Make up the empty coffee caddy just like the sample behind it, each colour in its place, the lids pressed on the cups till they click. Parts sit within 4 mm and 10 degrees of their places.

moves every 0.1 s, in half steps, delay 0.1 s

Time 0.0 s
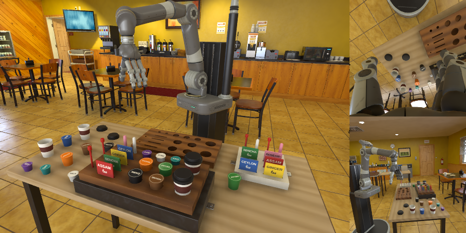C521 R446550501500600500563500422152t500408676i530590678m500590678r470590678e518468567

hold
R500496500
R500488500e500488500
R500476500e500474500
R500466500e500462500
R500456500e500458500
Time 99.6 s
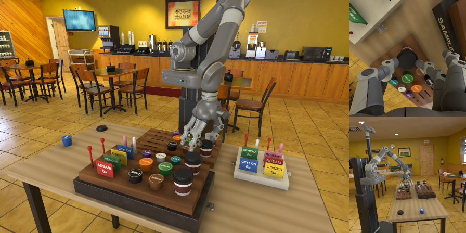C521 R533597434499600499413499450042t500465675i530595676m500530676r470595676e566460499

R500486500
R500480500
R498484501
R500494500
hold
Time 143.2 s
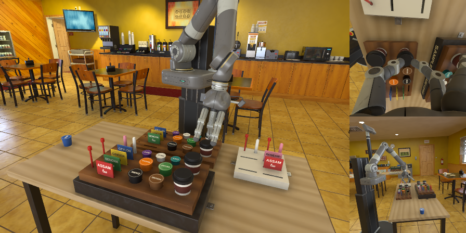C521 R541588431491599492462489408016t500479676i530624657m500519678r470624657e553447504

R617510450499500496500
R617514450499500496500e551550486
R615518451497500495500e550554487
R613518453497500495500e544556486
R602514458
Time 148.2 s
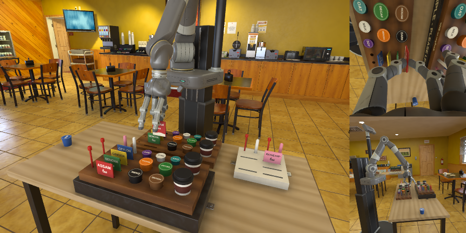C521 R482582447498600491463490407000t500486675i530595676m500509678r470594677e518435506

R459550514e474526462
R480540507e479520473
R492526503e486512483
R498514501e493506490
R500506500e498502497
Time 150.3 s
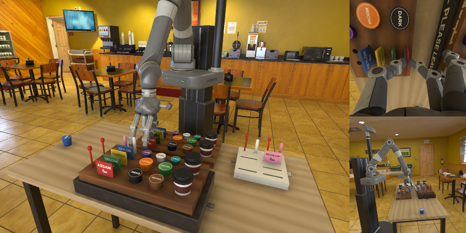C521 R474600449499599490463490408002t500485675i530595676m500511678r470594677e505445493

R500500500t500496500m500504500
Ri500502499r500502499
Rt500498500i500515492m500504500r500516492
Ri500522487r500517491
R500494500t500494500i500522486m500507499r500516490
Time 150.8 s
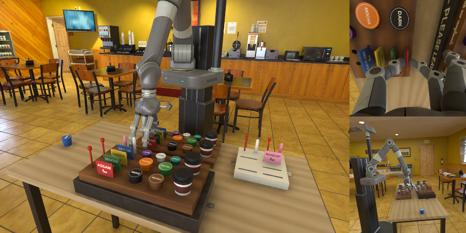C521 R474600449499599490463490408011t500481676i530599674m500515678r470599675e505445493

R500484500t500493500i500514490m500507500r500514490
R501468502i500508493r500513490
R501446502i500505496r500510492
R500432500i500504497
R500432500
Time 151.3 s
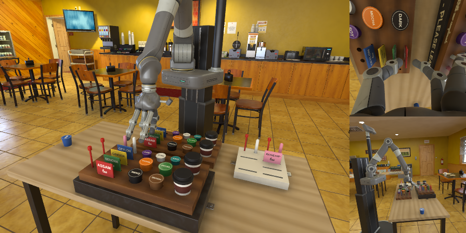C521 R474593449499599489463490408024t500475676i530620661m500523678r470622660e508441498

R503446500502498499500
R510466498502494499500r500501499
R528484495501484502500
R551496493501470502500
R578500492501456502500
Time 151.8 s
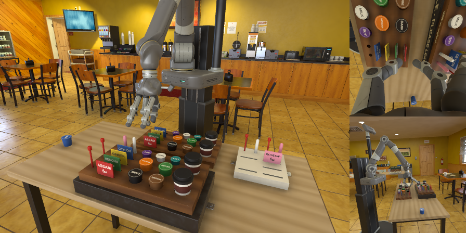C521 R477581449499599490469490406025t500474676i530625657m500523678r470624657e513434507

R600500489500444500500
R614500489502438499500
R620500490503434500500
R620500487501432502500e533500502
R620500487500434500500e533504499
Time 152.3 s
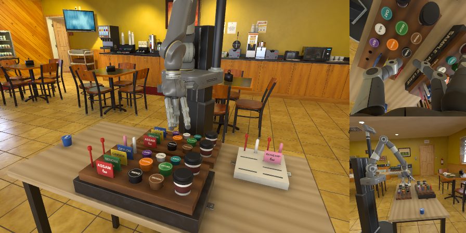C521 R504581446504600492521491403025t500474676i530625657m500523678r470625657e518433509

R621500489502434499500
R620500487500434500500
R620500487500432500500
R620498487500434500500
R620500487500434500500
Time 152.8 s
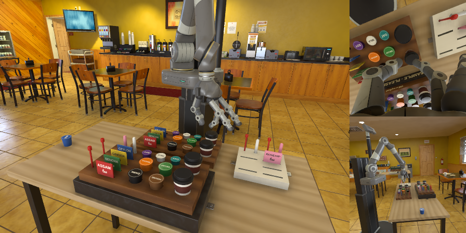C521 R541581442507600496580493441025t500474676i530625657m500523678r470625657e529436507

R620500487500434500500
R620502487500434500500e539524475
R618508488499434498500e542530473
R608516490499440498500
R589524491499452498500
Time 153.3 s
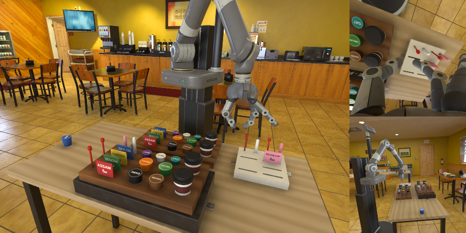C521 R571581439507600501600493494025t500474676i530625657m500523678r470625657e537441501

R568528492499464498500
R545528495499474498500
R526522499499484498500
R510518500
R502512499
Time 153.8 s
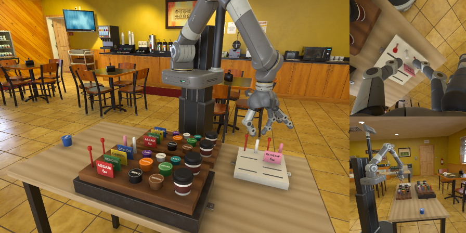C521 R588588438506600503596493527025t500474676i530625657m500523678r470625657e544450494

R500508500
R498504501
R498502501
hold
hold
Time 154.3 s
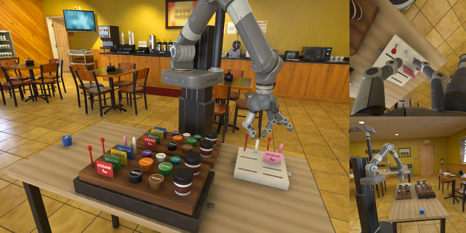C521 R588591437507600502596493527025t500474676i530625657m500523678r470625657e545451493

R500516500t500504500m500494500
R498532501498500501500
R497534500t500504500m500494500
R500526500t500504500m500494499
R500514500t500504500m500494500
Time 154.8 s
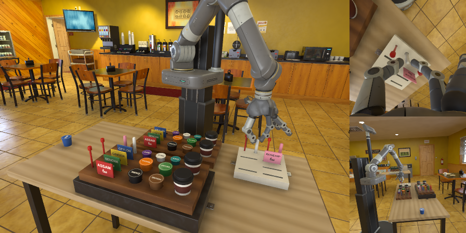C521 R588597437506600502596494527016t500478676i530625657m500517678r470625657e546454491

Rt500504500m500495500
Rt500504500m500495500
Rt500501499i500499501m500497498r500499501
Rt500504498i500494505m500493496r500494505
Ri500493506m500493496r500493506
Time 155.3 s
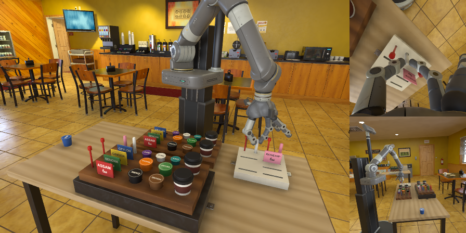C521 R588598437506600502596493527009t500481676i530624657m500513678r470624657e546455491

R498498501i500492506m500493497r500492506
R498488501t500504499i500492506m500493498r500492506
R500474500i500492506r500492506
R500452500i500492505r500492505
R498432501i500492505r500492505
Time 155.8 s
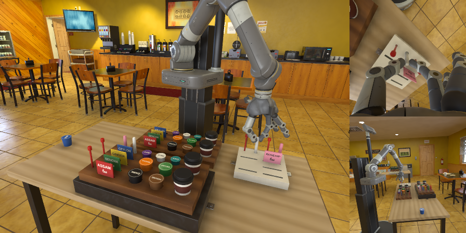C521 R588594437506600502596493527008t500481675i530612667m500512678r470612667e546453492

R497420502i500492505r500492505
R492414506i500493504r500492504e483458541
R473418514i500494503r500494503e474454547
R453426523e462452551
R425444533e453452552
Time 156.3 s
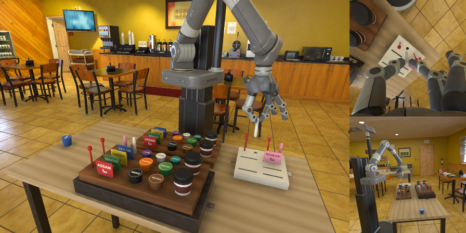C521 R584572440507600501596493527008t500481676i530601673m500512678r470601673e540442502

R406464544
R395484549
R390496552
R389502553
R389502553
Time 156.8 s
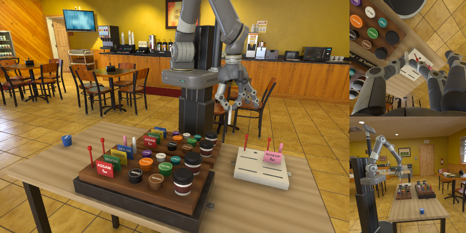C521 R557565452507600501596493527008t500481676i530600673m500512678r470600673e526430517

R387500555
R387500552
R387500552
R387504552
R389518553
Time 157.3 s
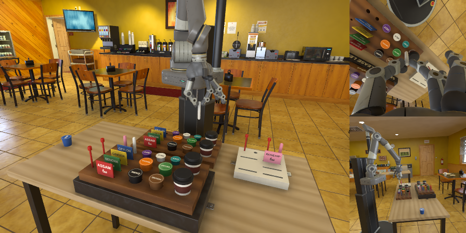C521 R523566468507600501596493527008t500481676i530600673m500512678r470600673e514423533

R389536553
R395556549
R404570545e476514451
R421570538
R440562530
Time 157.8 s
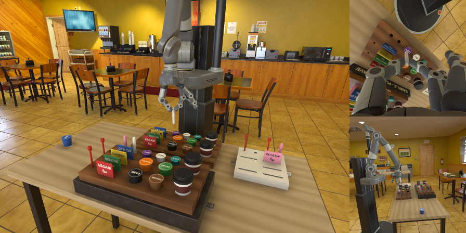C521 R498579480507600502596492527008t500481676i530600673m500512678r470600673e508424529

R463550516
R481538508
R492526503
R498514501
R500506500
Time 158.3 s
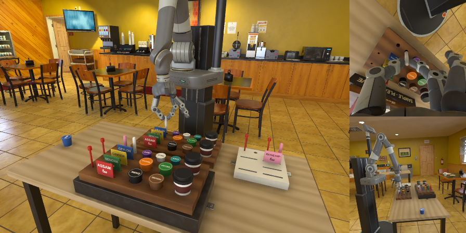C521 R491590484507600502596493527008t500481676i530600673m500512678r470600673e501429518

hold
hold
hold
R503504500500500503500t500506498i500499501m500492497
R507510500499500506500t500507498i500497502m500489496r500498501
R506514501i500496502r500496502
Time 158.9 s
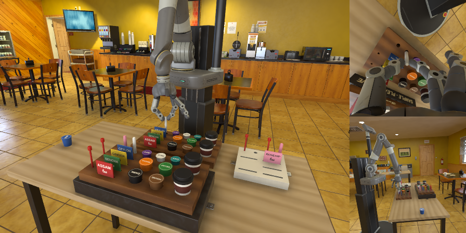C521 R491591484506600501596494527008t500481676i530600673m500512678r470600673e501430516

R500516500t500507497i500496502r500496502
R498512501m500489495r500496502
R500504500i500498501
hold
hold
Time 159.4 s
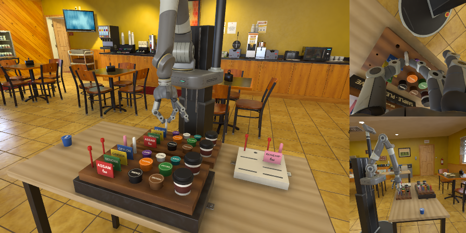C521 R492594484504600501596496527007t500482675i530596676m500512678r470596676e501432513

R500514500t500505499m500491497
R500526500t500502499m500497499
R502520499t500499500m500501500
Rt500498500m500502500
R501500502t500497500m500503500
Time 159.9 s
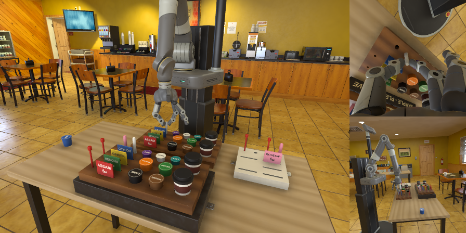C521 R492598483504600501596496527009t500481675i530595676m500513678r470595676e499434509

Rt500496500m500504500
Ri500502499r500502499
Rt500499500i500515492m500505500r500515492
R498498501t500498500i500520489m500505500r500520489
R498488501t500498500i500519488m500505500r500520488
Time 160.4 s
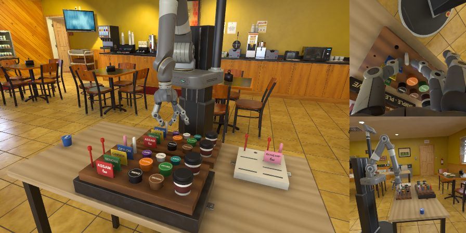C521 R492598484504600501596496527018t500477676i530599674m500518678r470599674e499434509

R500476500i500514490r500515489
R500458500i500510492m500502500r500510492
R504444499t500499500i500507494
R515450494r500505496
R530466487
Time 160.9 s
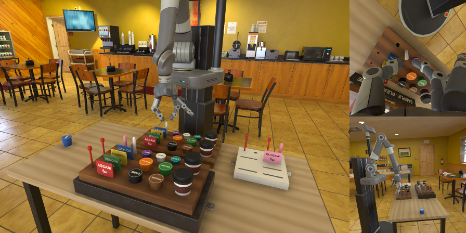C521 R492589484504600501596496527024t500475676i530623659m500523678r470622660e503429519

R552484473i500503497
R574496463i500503497r500502498
R596500455e546508478
R608500449e550510475
R614500450i500504496e548512474
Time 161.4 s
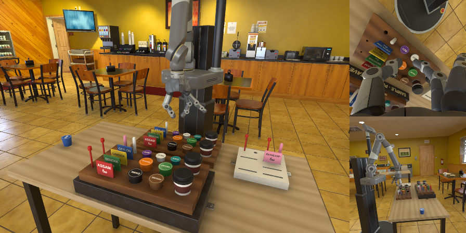C521 R508584476504600501596496527025t500475676i530622659m500523678r470623659e512428520

R611500449e545514474
R611500449499500496500e548516474
R611500449e548520474
R611500449
R611500447
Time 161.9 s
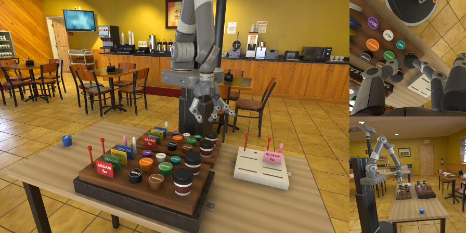C521 R539584462504600502596495526025t500475676i530622659m500523678r470623659e526432513

R610498448
R611498449
R611500449e555534474
R611500449e557538473
R610500448499500496500e555540474
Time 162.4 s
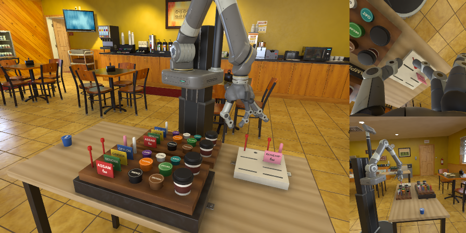C521 R570584447505600502596495526025t500475676i530622659m500523678r470623659e541440505

R608500449e552544473
R603500452
R596500455
R577504463
R557510473
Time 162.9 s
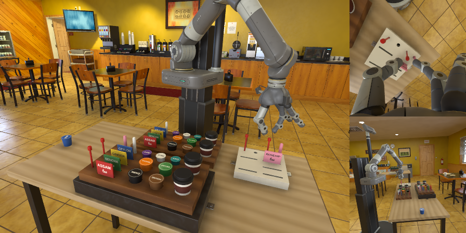C521 R599584434506600502596494526025t500475676i530622659m500523678r470623659e556453498

R535520483
R518526490
R505524497
R500516500
hold
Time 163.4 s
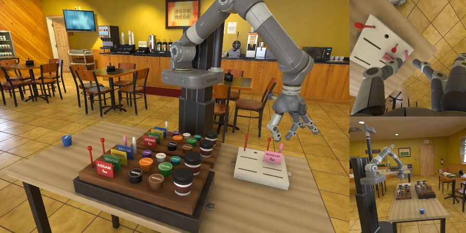C521 R609590429506600502596494526025t500475676i530622659m500523678r470623659e561461494

hold
hold
R500516500t500505500i500503498m500494500r500502498
R499532498
R499536498m500494500
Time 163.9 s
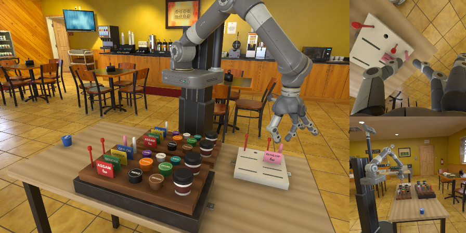C521 R609592429506600502596493526023t500475676i530623659m500522678r470623659e561462493

R500526500t500505500m500494499
R500512503t500505500m500494499
R498504501m500495500
Rt500501500m500499500
Rt500502499i500498502m500495498r500501499
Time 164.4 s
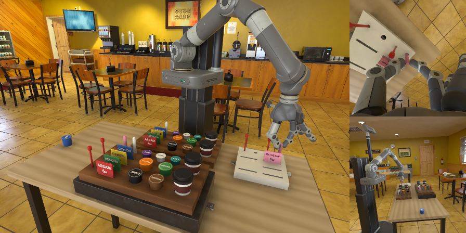C521 R608598429506600502596493526009t500482676i530625657m500514678r470622659e562465491

Rt500504498i500493506m500492496r500497502
Ri500493506m500493497r500494505
R500498500t500505498i500492506m500492497r500494505
R500488500i500492506r500496503
R500472500i500492506
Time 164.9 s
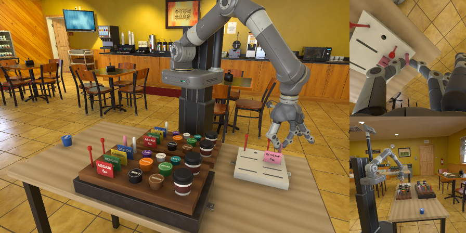C521 R608598429506600502596493526008t500482675i530617663m500513678r470614666e562465491

R498448501i500492505r500498501e494472519
R498428501i500492505r500498501e489462527
R498416504i500493504r500497502e483458529
R487412506i500493504r500495503e477454530
R466416514e465446534
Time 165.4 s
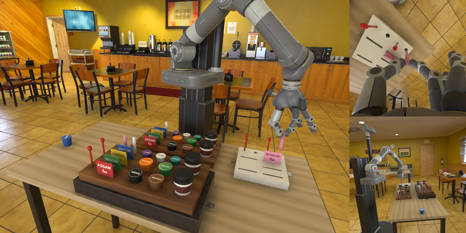C521 R608580430507600501596493526008t500482675i530605671m500513678r470610669e558454498

R444426524502500499500e456440538
R419448537i500498501r500497502
R398472547
R387490552
R383496552
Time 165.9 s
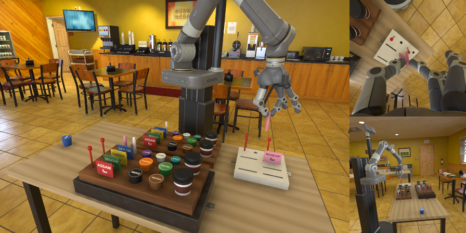C521 R591566437508600501596492526008t500482675i530600674m500513678r470605672e546440507

R383500552
R384500554e452464546
R384500554
R384500554
R380500552
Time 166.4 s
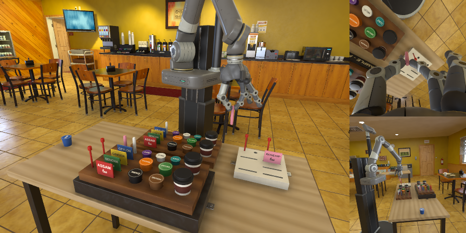C521 R559565452508600501596492526008t500482675i530600674m500513678r470604672e530429520

R383500552
R384500554
R384500554
R382500551
R382502551
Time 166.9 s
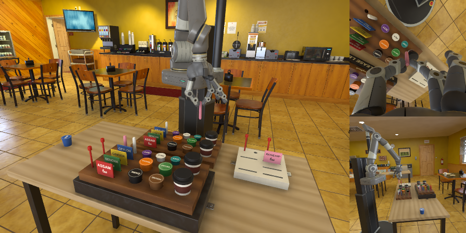C521 R527565467508600501596492526008t500482675i530600674m500513678r470604672e517423533

R383502552
R385502551
R391514549
R402530544
R420552532
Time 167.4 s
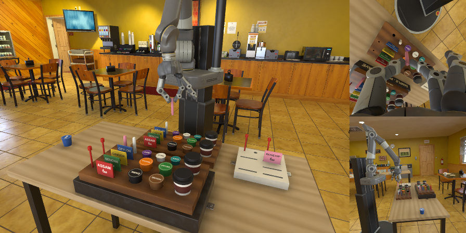C521 R496567481508600501596492526008t500482675i530600674m500513678r470604672e510422540

R440570525e485520423
R464572515
R482564505
R494552502500500503500
R497542500e474518462
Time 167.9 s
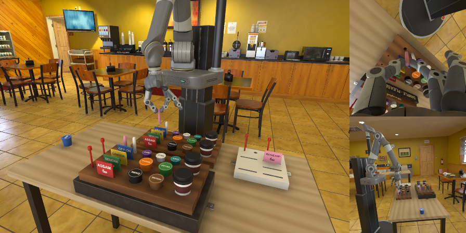C521 R482583487508600502596492526008t500482675i530600674m500513678r470604672e504427522

R500528500e473512479
R500516500e483506490
hold
hold
R500500500
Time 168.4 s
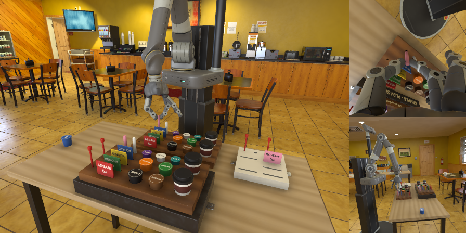C521 R481590487507600502596493526008t500482675i530600674m500513678r470604672e500430516

hold
R500502500t500506498m500491497
R502512499500500503500t500507498i500498501m500489496r500499500
R504522499499500506500i500496502r500498501e490510482
R504518499i500496502r500497501e489508488
Rt500507497i500497501r500496502e495502496
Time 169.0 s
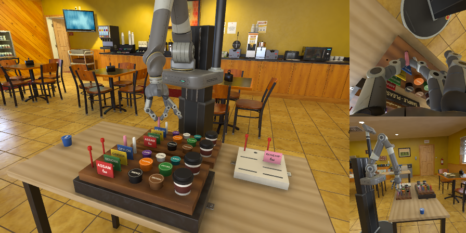C521 R482593487505600502596495526007t500483676i530599675m500513678r470603673e499431514

Ri500498501m500488495r500496502
Rr500496502
R500502500t500505498m500491496
R500514500t500502500m500497499r500501500
R501524502t500499500m500501500r500503499e475516481
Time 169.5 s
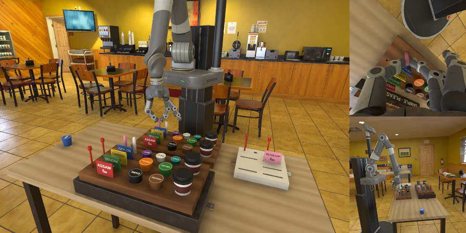C521 R482594487505600501596495526007t500483675i530595676m500513678r470597675e498432513

R500520500t500498500m500502500r500502499e479512488
Rt500497500m500503500e492506496
Rt500496500m500504500
Ri500502499m500504500r500502499
Rt500498500i500515491m500503500r500513492
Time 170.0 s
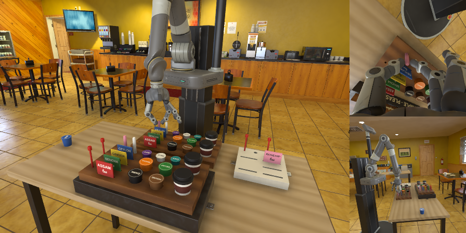C521 R482598487505600501596495526014t500480676i530595676m500517678r470599675e494434511

Ri500522487m500502500r500516490
Rt500497500i500520488m500504500r500515490
R500490500i500515489r500513490
R500476500t500497500i500508493m500503500r500510492
R501456502i500504496
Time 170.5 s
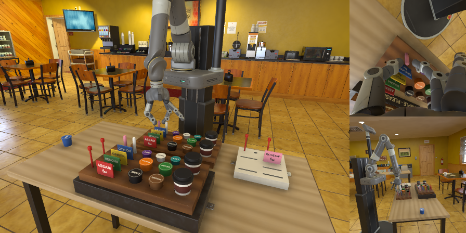C521 R482597487505600501596495526022t500476676i530620661m500522678r470617663e495433512

R503444500i500505496
R515450494r500501499
R530466487
R554484472i500504496
R576496462502500499500
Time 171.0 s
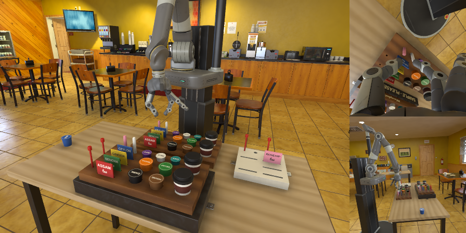C521 R485585486505600501596495526025t500475676i530622659m500523678r470624658e503427523

R594502454i500503497r500502498
R607500450i500504496
R611500447
R611500447500500497500r500503497
R611500447e548514474
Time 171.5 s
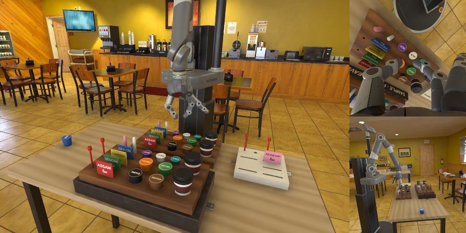C521 R511584473504600502596495526025t500475676i530622660m500523678r470623659e514428518

R611500447499500496500e550516475
R613500448
R610498448
R610498448
R611500447
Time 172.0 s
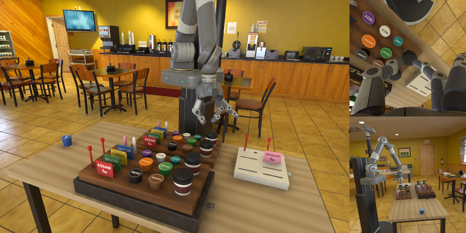C521 R542584459506600503596494526025t500475676i530622660m500523678r470622659e527433511

R608504449499500496500
R601506452e549532473
R583508459
R568510467
R546508478
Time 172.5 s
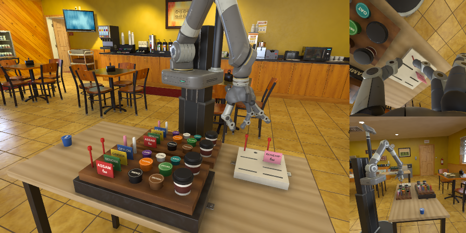C521 R570586445507600503596492526025t500475676i530622660m500523678r470622659e541442503

R525504487
R511500495
R502500499
hold
hold
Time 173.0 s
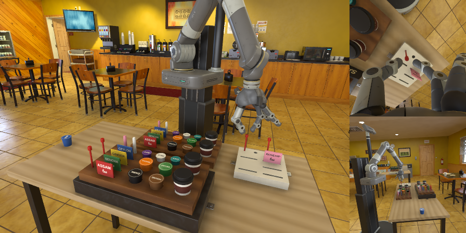C521 R577587442508600503596492526025t500475676i530622660m500523678r470622659e545445501

hold
hold
R498514501t500505500i500503497m500495500r500502498
R498528501499500498500
R500530500t500505500m500495500
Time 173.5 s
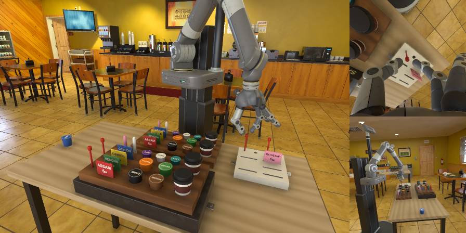C521 R577589442508600502596492526021t500476676i530621660m500521678r470622659e545445500

R500524500t500505500m500495500
Rt500505500m500495500
Rt500505500m500495500
Rt500505500m500494500
Rt500502499i500503497m500495498
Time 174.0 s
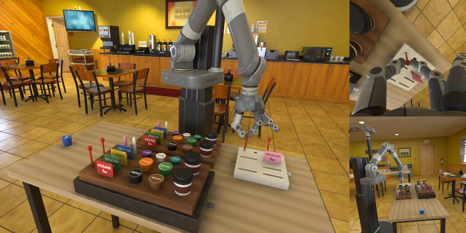C521 R577593442508600502596491526010t500482676i530621661m500516679r470621660e545448497

Rt500504498i500499500m500492496r500499501
Ri500496503r500495504
Rt500507498i500495504m500491497r500493505
R500494500i500497502r500493505
R500484500t500506498i500499501r500493505
